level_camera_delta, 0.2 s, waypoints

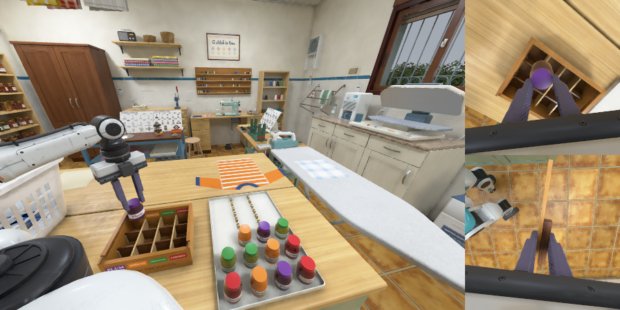R 402 246 -119, 0 100 0, 100 0 2, 19. L -335 366 412, 1 100 0, 58 0 82, 38. Base. Head 46 25. Camera 542, 0 42 91, 100 0 0

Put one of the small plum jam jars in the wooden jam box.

R500499500500500500481 L479500503500497500490 E499500
